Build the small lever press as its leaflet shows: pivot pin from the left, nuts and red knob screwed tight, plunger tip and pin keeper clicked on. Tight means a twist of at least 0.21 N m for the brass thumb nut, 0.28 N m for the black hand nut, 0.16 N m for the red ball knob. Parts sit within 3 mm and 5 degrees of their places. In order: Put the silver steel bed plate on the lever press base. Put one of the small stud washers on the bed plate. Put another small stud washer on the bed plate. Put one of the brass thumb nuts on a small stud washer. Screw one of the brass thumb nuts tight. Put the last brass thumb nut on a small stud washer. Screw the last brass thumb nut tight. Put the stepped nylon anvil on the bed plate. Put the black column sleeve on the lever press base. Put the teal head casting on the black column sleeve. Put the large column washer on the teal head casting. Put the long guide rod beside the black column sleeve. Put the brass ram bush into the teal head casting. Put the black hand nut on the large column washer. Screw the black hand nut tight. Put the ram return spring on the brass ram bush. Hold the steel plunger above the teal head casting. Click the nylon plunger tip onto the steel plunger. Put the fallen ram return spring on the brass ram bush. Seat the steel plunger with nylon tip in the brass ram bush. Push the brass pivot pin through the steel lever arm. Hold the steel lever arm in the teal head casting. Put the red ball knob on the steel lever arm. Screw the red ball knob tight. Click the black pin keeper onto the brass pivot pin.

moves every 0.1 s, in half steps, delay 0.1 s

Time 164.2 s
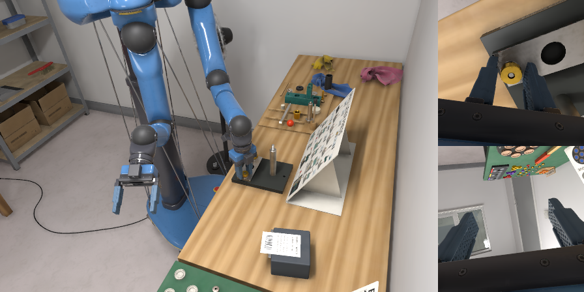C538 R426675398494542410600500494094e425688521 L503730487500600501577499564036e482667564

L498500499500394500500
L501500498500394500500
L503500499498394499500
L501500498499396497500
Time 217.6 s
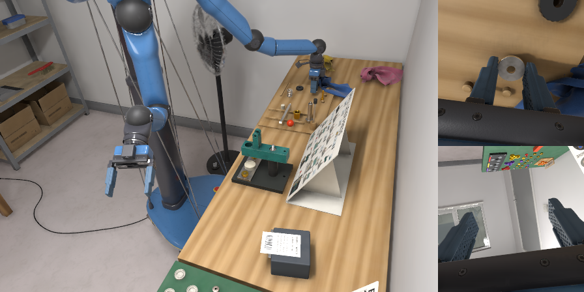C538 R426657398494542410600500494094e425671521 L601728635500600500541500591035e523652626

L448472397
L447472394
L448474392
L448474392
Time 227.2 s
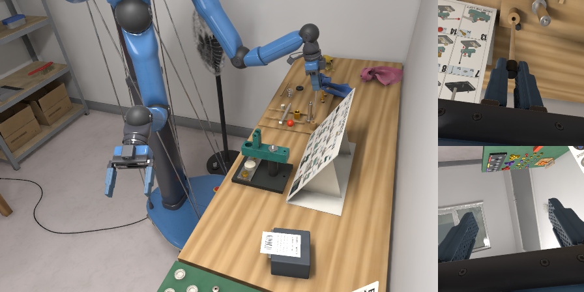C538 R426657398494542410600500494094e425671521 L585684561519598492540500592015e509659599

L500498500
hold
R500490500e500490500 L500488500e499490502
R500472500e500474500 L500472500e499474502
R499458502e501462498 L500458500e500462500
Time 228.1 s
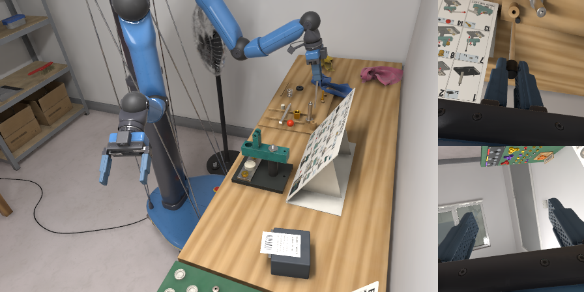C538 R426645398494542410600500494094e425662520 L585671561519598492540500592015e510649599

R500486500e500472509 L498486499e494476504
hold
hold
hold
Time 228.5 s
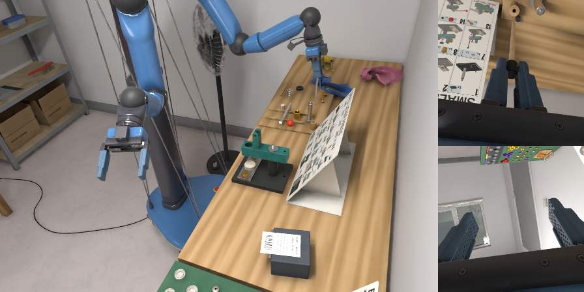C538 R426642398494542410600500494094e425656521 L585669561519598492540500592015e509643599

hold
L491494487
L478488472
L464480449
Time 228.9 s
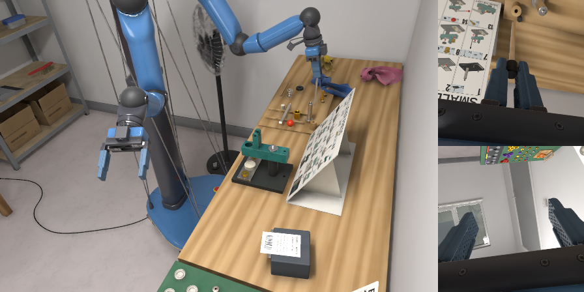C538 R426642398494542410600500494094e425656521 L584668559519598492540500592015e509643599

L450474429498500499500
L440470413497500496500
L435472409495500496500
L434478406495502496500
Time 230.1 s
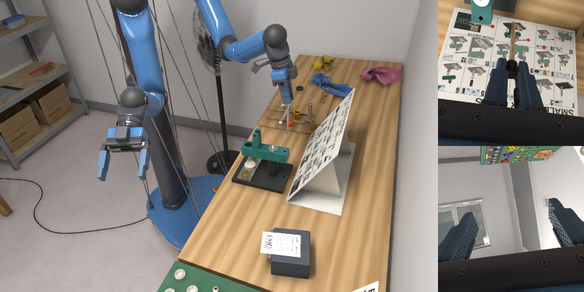C538 R426642398494542410600500493094e425656521 L544661501520598492541500591015e497636571

L475506465
L489504486
hold
hold
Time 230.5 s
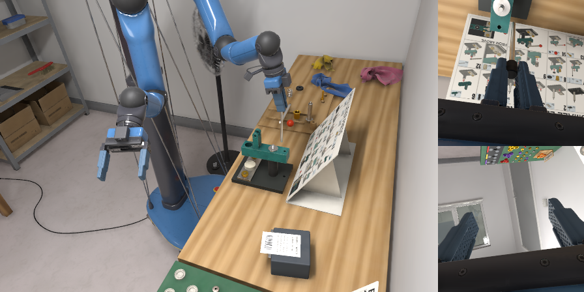C538 R426642398494542410600500494094e425656521 L539663494520598491541500591015e494633566

hold
L502498483
L505498467502500501500
L507500463
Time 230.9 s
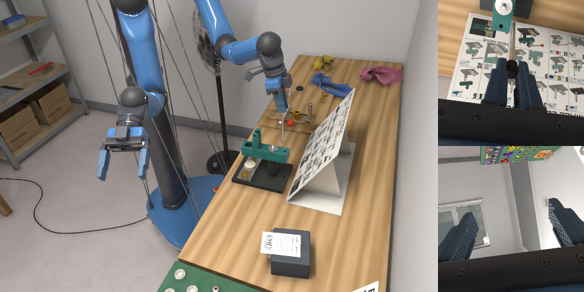C538 R426642398494542410600500494094e425656521 L540663492519598491541500591015e495632565

L508504466
L505506476
L502506487
L500506496
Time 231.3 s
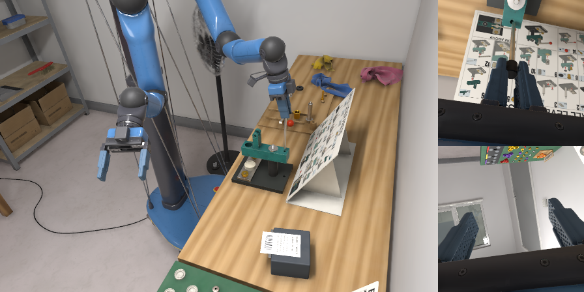C538 R426642398494542410600500494094e425656521 L541664485519598492541500591015e497627560

L498506499
hold
hold
L500500500
hold
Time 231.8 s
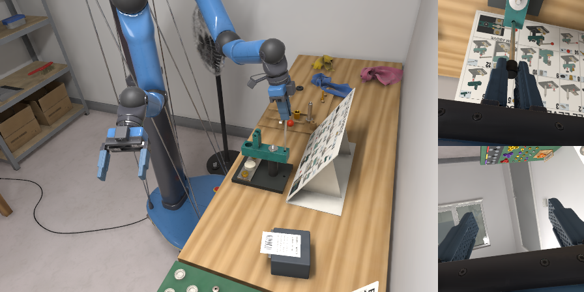C538 R426642398494542410600500494094e425656521 L541665485519598492541500591015e497626560

hold
L501502503501500498500
L501508503
L499510502
L500508500
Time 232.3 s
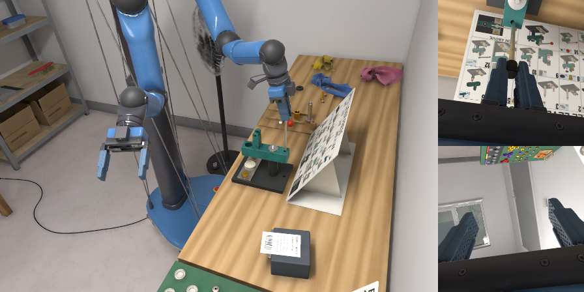C538 R426642398494542410600500494094e425656521 L541666485520598492541499591015e496627560

L500498500
hold
L500500500
hold
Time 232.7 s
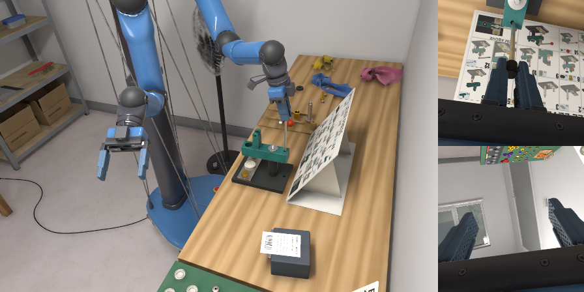C538 R426642398494542410600500494094e425656521 L541666485520598492541499591015e496627560

hold
hold
hold
L500498500
L500494500
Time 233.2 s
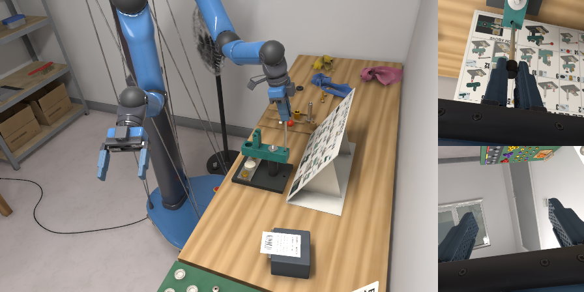C538 R426642398494542410600500494094e425656521 L541666485520598492541499591015e496627560

hold
L501502498499500502500
L498508499
L500508500
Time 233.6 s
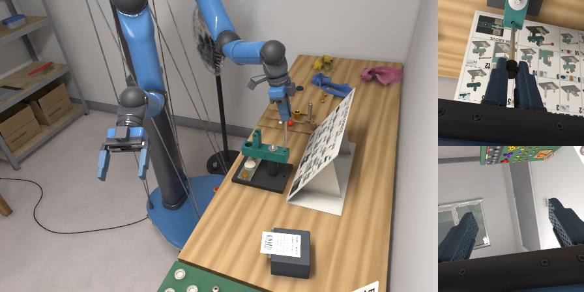C538 R426642398494542410600500494094e425656521 L541667485519598492541500591015e497627560

L499506502
hold
hold
L500500500
L500514500
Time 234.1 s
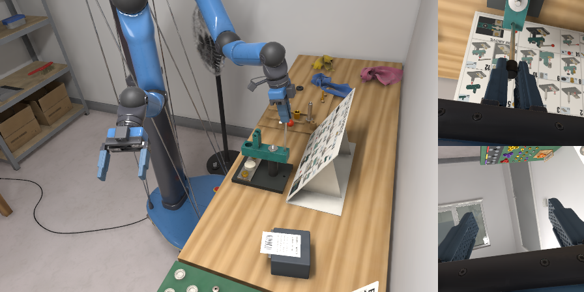C538 R426642398494542410600500494094e425656521 L541668485519598492541500591015e496627560

L500530500
L500544500
L500550500
L500552500
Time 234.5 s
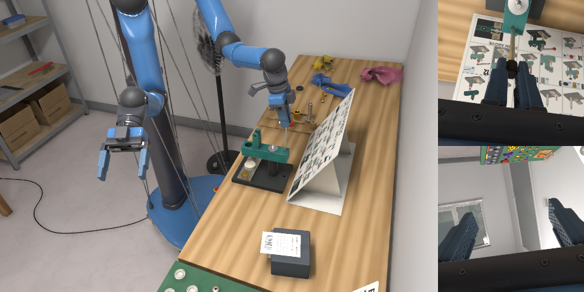C538 R426642398494542410600500494094e425656521 L541674485519598492541500591015e496628561

L500554500
L499554502498502499500
L500552500
L500550500
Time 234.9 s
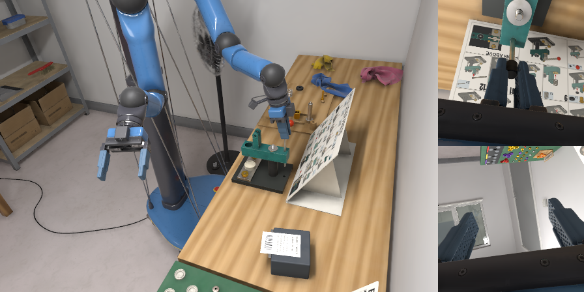C538 R426642398494542410600500494094e425656521 L541686485519598492541500591015e496629562

L500544500
L502530501501500498500
L502516501
hold
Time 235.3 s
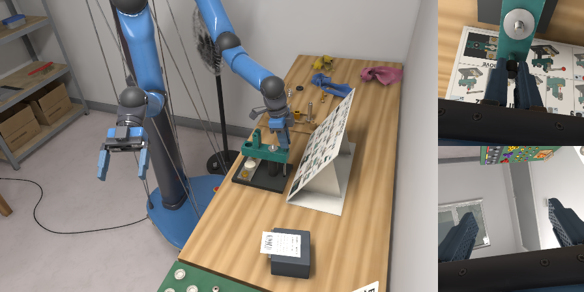C538 R426642398494542410600500494094e425656521 L542696485519598492542499591015e496628561

L500500500
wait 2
L500502500
L501506498499500502500
L501508498
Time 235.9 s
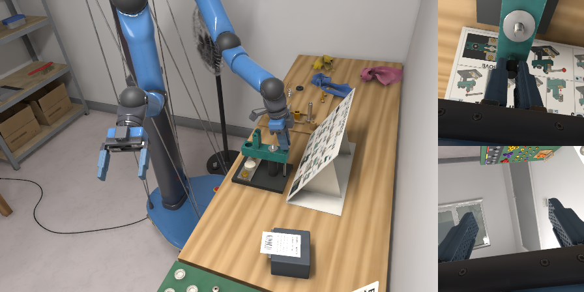C538 R426642398494542410600500494094e425656521 L542697485520598492541499591015e496628561

L502508501
L502510501
L502512501
L501508498
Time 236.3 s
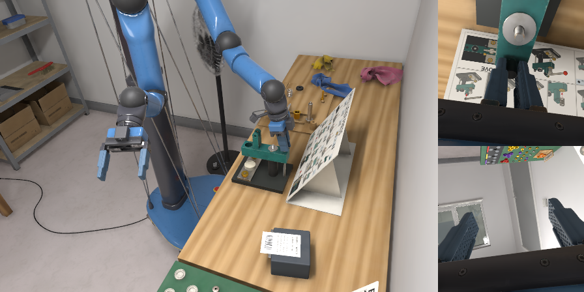C538 R426642398494542410600500494094e425656521 L542700485519598492541500591015e497627560

L500504500
hold
hold
L500500500500500500535
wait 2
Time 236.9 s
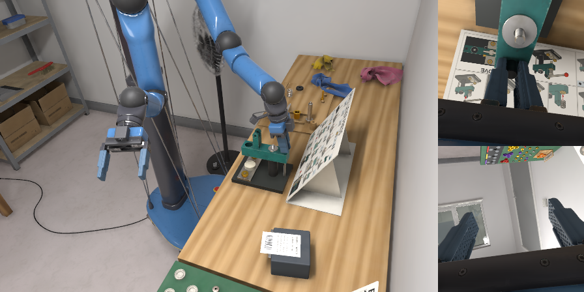C538 R426642398494542410600500494094e425656521 L542701485519598492541500591015e497627560

hold
hold
hold
hold
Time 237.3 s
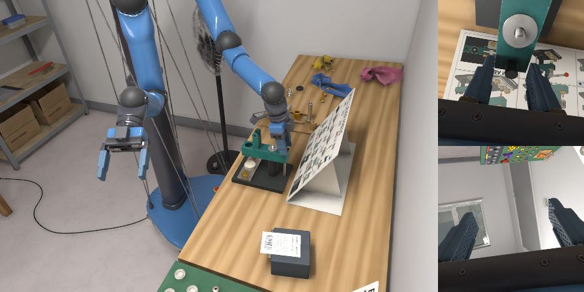C538 R426642398494542410600500494094e425656521 L542701485519598492541500591050e497627560

hold
L499496502
L501484503
L505472513
L511464537499498502500
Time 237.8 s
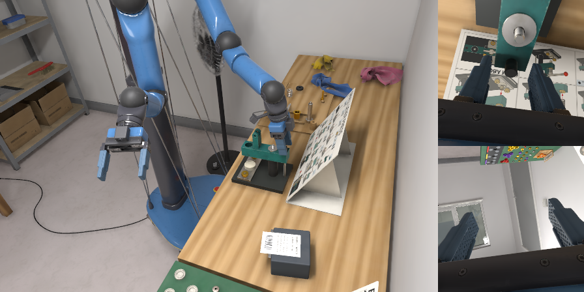C538 R426642398494542410600500494094e425656521 L542699485519598492541500591050e496628561

L520472565501498503500
L530490594503500504500
L534510612504500506500
L535524619505500509500
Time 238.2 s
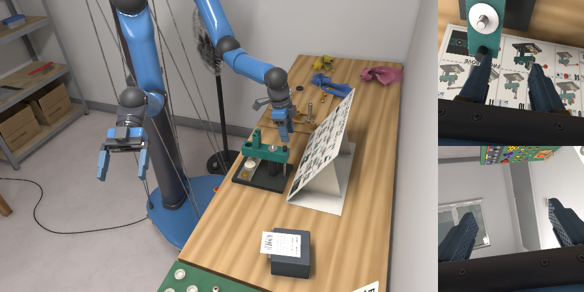C538 R426642398494542410600500494094e425656521 L546694498517598492541500591050e496637572

L535528619505500507500
L535530619504498506500
L535530617504498506500
L535530617504500506500
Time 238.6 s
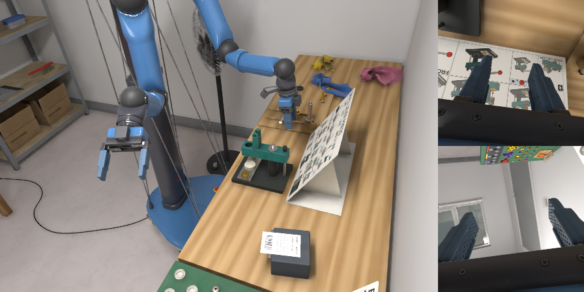C538 R426642398494542410600500494094e425656521 L553699525512599494541500591050e495646589

L535530619504500506500
L534530619504500506500
L535530617504500506500
L535532617505500507500
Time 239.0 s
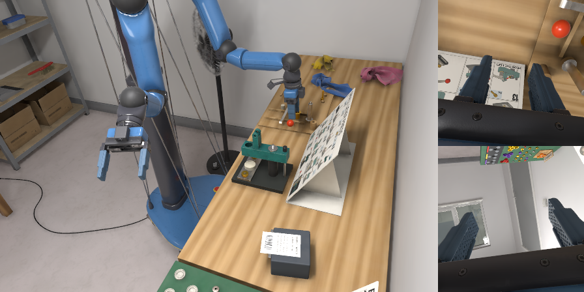C538 R426642398494542410600500494094e425656521 L561706551507600496541501591050e493650601

L534534614505498507500
L533536607505498504500
L528532594503500504500
L519522567503500504500
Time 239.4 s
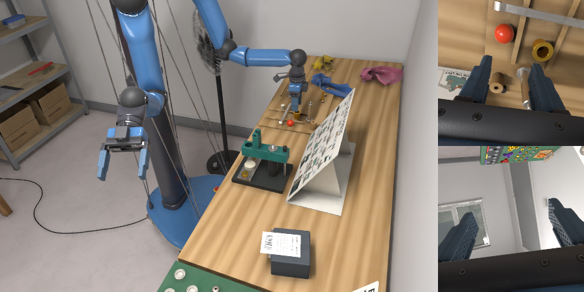C538 R426642398494542410600500494094e425656521 L568713576502600499540501592050e494651609

L512512539
L506506516
hold
L500498500
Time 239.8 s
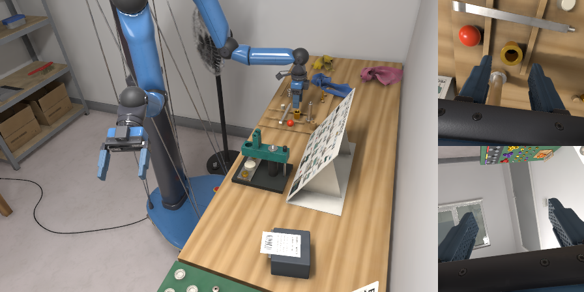C538 R426642398494542410600500494094e425656521 L571717586500600499540501592050e495651611

L500498500
L500504500
L500518500
L500530500502500501500
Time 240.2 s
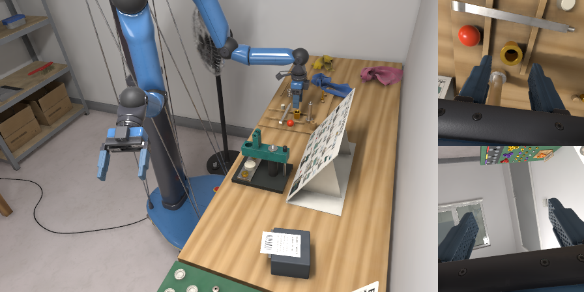C538 R426642398494542410600500494094e425656521 L571717586500600500540500592050e495651611

L500540500
L500542500
L500530500
L502516501
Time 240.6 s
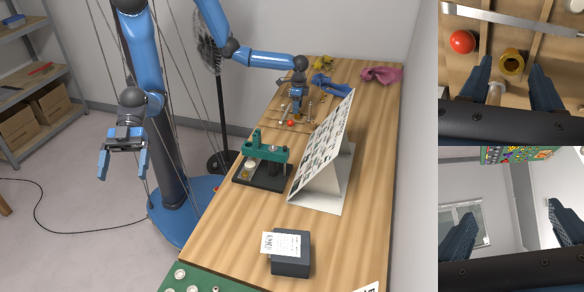C538 R426642398494542410600500494094e425656521 L571726586500600501540500592050e497651611

hold
hold
hold
hold
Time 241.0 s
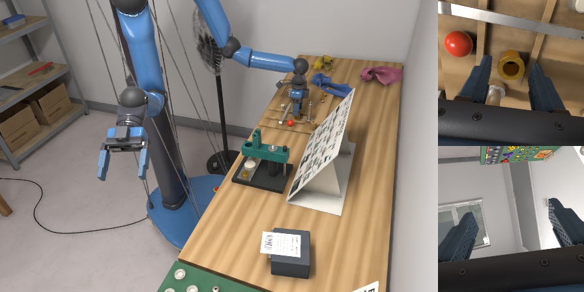C538 R426642398494542410600500494094e425656521 L571728586500600501540500592050e497650610

L498500499500500500460
L498500499500500500460
L500500500500500500460
hold
L499498502500500500462
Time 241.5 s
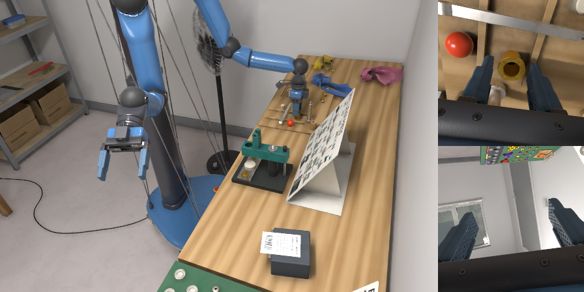C538 R426642398494542410600500494094e425656521 L571728586500600501540500592039e497650610

hold
L500500500
hold
hold
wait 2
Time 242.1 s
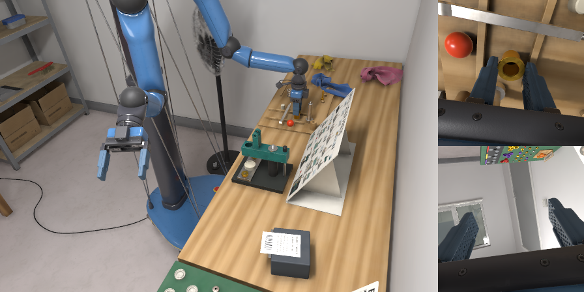C538 R426642398494542410600500494094e425656521 L571728586500600501540500592035e497650611

L500486500
L498470499
L494452490
L484438479
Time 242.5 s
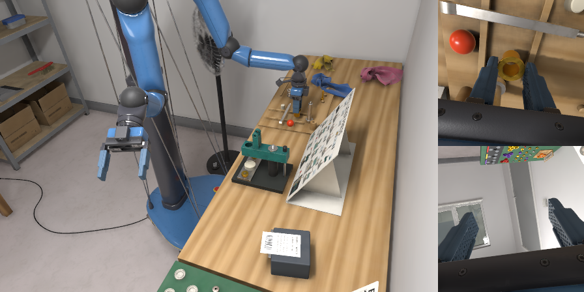C538 R426642398494542410600500494094e425656521 L570723586500600500540500592035e496651611

L465436457500500500500
L448442433
L437448418
L434450412498500499500
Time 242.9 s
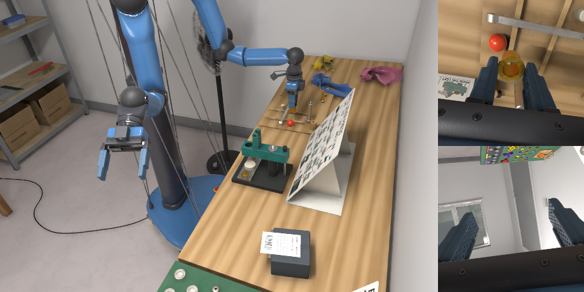C538 R426642398494542410600500493094e425656521 L562710575500600501540499592035e491652610

L433450410
L430452411
L429452408
L429452408498502499500
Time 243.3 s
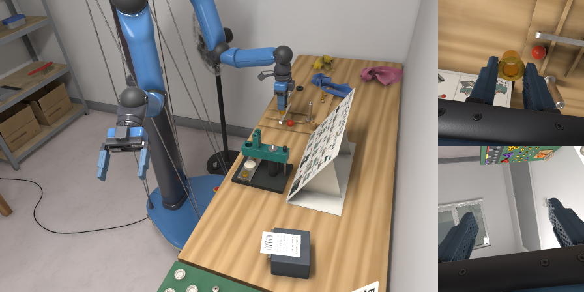C538 R426642398494542410600500493094e425656521 L547699555501600500540499592035e486653606

L431452409
L432452407
L432450407496500500500
L432450407493500497500
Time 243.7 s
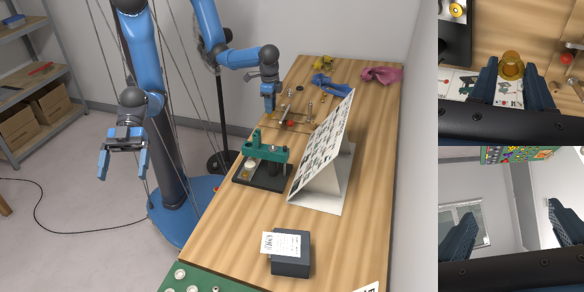C538 R426642398494542410600500493094e425656521 L532688534502600499541500591035e485651598

L430450406491500496500
L430452406488500497500
L434460408
L437472414496502500500
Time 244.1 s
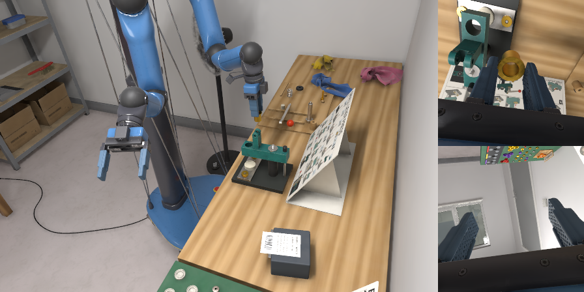C538 R426642398494542410600500494094e425656521 L517678514506600493541504591035e483648587

L447502434503502504500
L463534458509500504500
L482558478509500504500
L495568496505500503500
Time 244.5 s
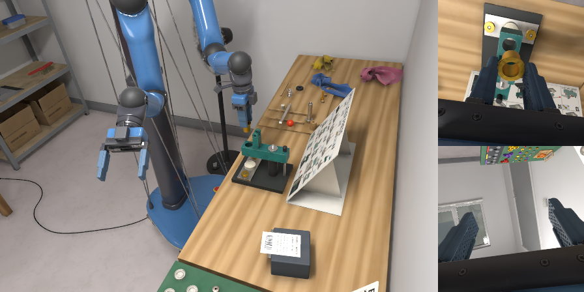C538 R426642398494542410600500494094e425656521 L507681500504600497541501591035e482643576

L501556503502500501500
L501536503
L500516500
hold
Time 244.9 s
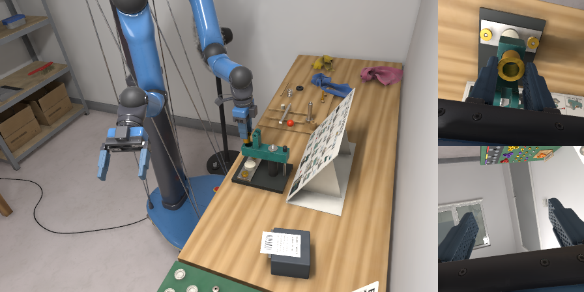C538 R426642398494542410600500494094e425656521 L507692500503600499541500591035e482643576

hold
hold
L507504499
L511508496
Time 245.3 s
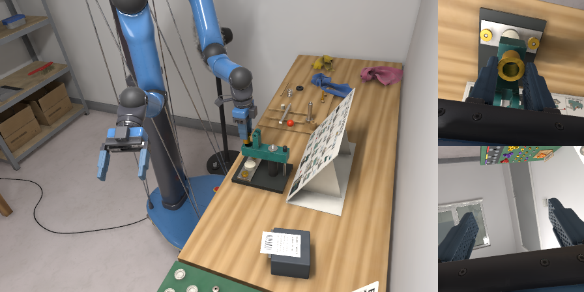C538 R426642398494542410600500494094e425656521 L507692500503600499541500591035e481644577

L508512497
L503516499
L500516500499500497500
L500510500
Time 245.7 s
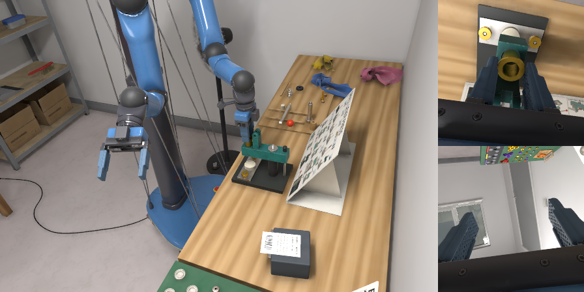C538 R426642398494542410600500494094e425656521 L509695500503600499541500591035e482643576

L500504500500500500500
hold
hold
hold
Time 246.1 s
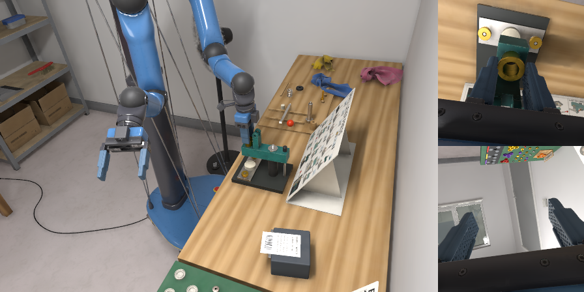C538 R426642398494542410600500494094e425656521 L509697500503600499541500591035e482643576

L500516500
L500532500
L500530500
L501518498
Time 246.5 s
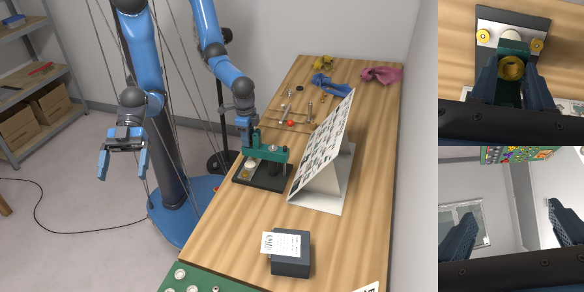C538 R426642398494542410600500494094e425656521 L509701499503600499541500591035e482643576

L500508500
hold
hold
L500500500500498500500
L499500497500496500500
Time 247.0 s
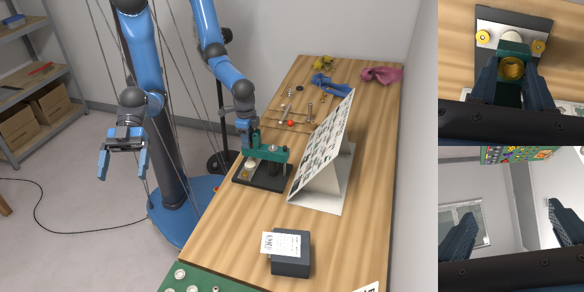C538 R426642398494542410600500494094e425656521 L509703499503600498541500591035e482643576

L499500497500496500500
L499500497500496500500
hold
hold
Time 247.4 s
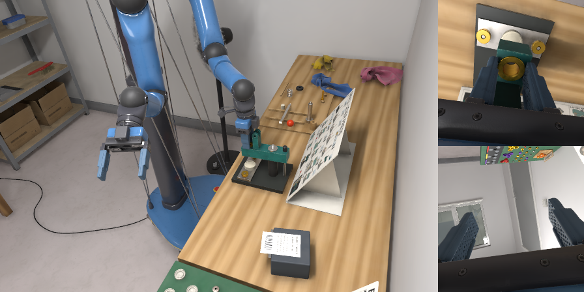C538 R426642398494542410600500494094e425656521 L509703499503600499538500592035e482643576

hold
L498500499500500500519
hold
hold
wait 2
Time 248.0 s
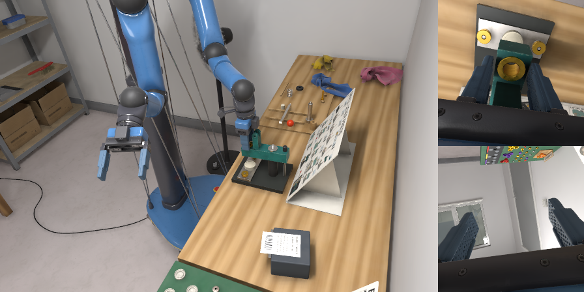C538 R426642398494542410600500494094e425656521 L508703499503600499538500592053e482643576

hold
L502492501
L502480501
L500460500
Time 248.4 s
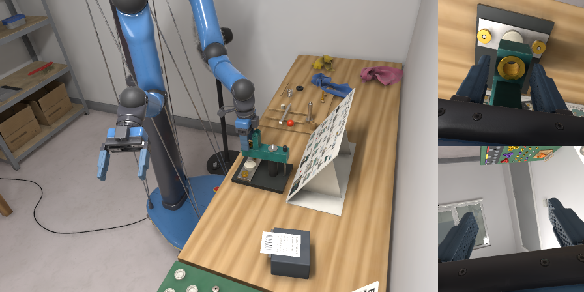C538 R426642398494542410600500494094e425656521 L508701499503600499538500592054e482643576

L500440500
L501428503
L506428512
L516444530
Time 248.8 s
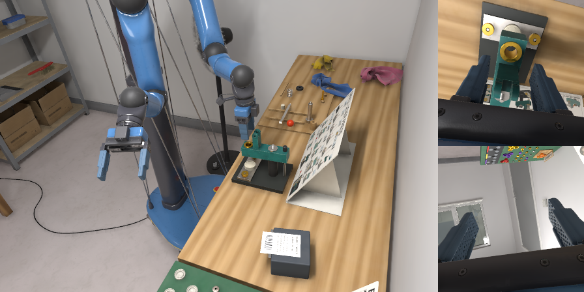C538 R426642398494542410600500494094e425656521 L509688499503600498538500592054e482643575

L528468556
L541492580
L550512598
L554526604
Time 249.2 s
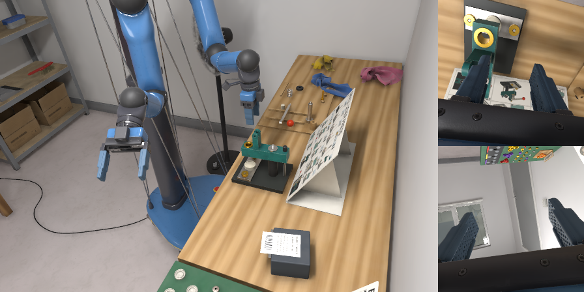C538 R426642398494542410600500494094e425656521 L516682513503600498538500592054e483646582

L554530604502502501500
L554532604
L554532604
L554532604
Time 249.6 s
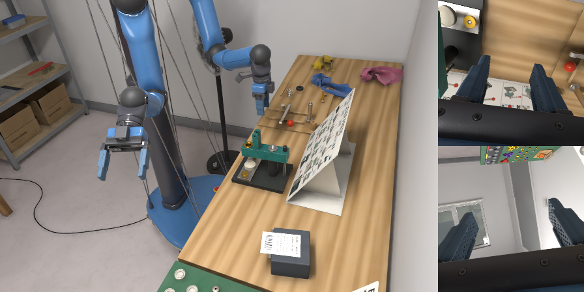C538 R426642398494542410600500494094e425656521 L528689537502600498539501592054e482652598

L556532605502500501500
L556532605
L556532605
L554532604
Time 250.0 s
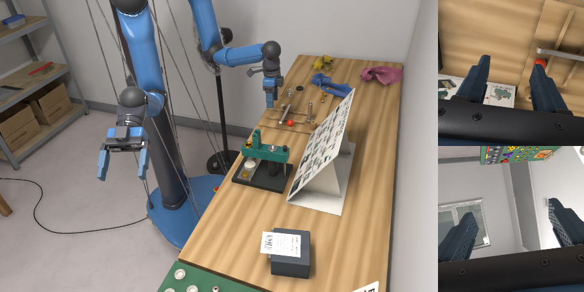C538 R426642398494542410600500494094e425656521 L539696560502600498539501592054e479655610

L554532604
L555534607502500501500
L556532605
L556532605
